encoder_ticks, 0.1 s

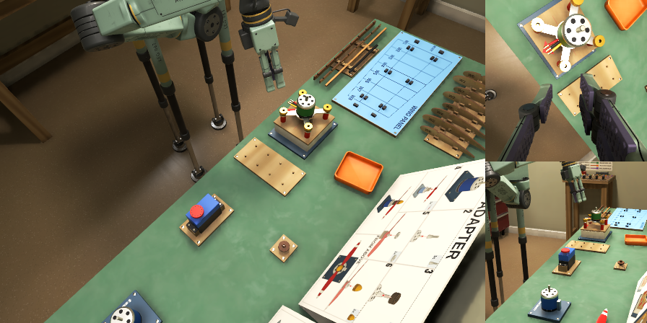R joints 74 116 -55 121 118 -93 168, 608 -4 1054, 29 4 -96, 90 -35 26, 32. Torso joints 592. Camera 1095 -364 1648, -47 24 -85, 56 83 -8
2894,3364,1426,3420,3386,994,3956,32,592

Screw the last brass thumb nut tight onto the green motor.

2965,3326,1509,3512,3361,1025,3989,50,592
